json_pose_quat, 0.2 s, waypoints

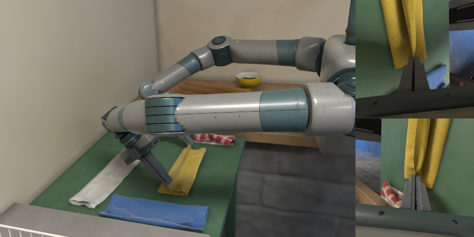R 579 -171 41, -62 1 -78, 78 0 -62, 2. L 584 111 42, -62 -1 -78, -78 0 62, 2. Base. Camera 241 1066 694, 27 -88 -39, -96 -28 -4
{"right": {"position": [0.579, -0.171, 0.041], "rotation": [0.235, -0.670, -0.666, 0.231], "gripper": 0.002}, "left": {"position": [0.584, 0.111, 0.042], "rotation": [0.234, 0.671, -0.665, -0.230], "gripper": 0.002}, "base": [0.000, 0.000, 0.000]}

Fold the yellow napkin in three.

{"right": {"position": [0.586, -0.171, 0.026], "rotation": [0.252, -0.660, -0.660, 0.254], "gripper": 0.000}, "left": {"position": [0.590, 0.112, 0.027], "rotation": [0.253, 0.660, -0.661, -0.252], "gripper": 0.000}}
